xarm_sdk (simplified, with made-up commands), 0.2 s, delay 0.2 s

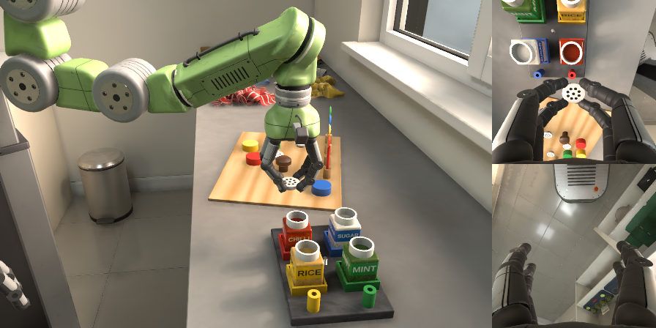R 383 -68 137, 0 0 -100, 0 100 0, 126, tips 18 -74 147, 18 74 147, -18 74 147, -18 -74 147. L 404 464 134, -1 0 -100, -59 -81 1, 16, tips 19 15 146, 18 -17 146, -18 -16 146, -18 15 146. Base. Camera 869 -15 508, -69 56 -46, 64 77 -2
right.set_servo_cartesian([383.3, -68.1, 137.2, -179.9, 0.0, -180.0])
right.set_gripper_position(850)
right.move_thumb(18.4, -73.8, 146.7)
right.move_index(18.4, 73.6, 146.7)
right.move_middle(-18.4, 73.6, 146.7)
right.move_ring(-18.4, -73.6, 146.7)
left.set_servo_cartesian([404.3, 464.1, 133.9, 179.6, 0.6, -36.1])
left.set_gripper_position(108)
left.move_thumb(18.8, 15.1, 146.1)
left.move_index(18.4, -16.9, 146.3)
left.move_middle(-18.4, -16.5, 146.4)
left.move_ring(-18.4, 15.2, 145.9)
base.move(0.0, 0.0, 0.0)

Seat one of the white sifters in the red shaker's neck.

right.set_servo_cartesian([383.2, -68.1, 137.2, -180.0, 0.0, -180.0])
left.set_servo_cartesian([452.9, 436.0, 117.4, 179.8, 0.0, -36.1])
left.set_gripper_position(10)
left.move_thumb(18.5, 10.8, 144.5)
left.move_index(18.4, -10.2, 144.1)
left.move_middle(-18.4, -9.8, 144.2)
left.move_ring(-18.4, 10.0, 144.0)
base.move(0.1, -0.1, 0.0)
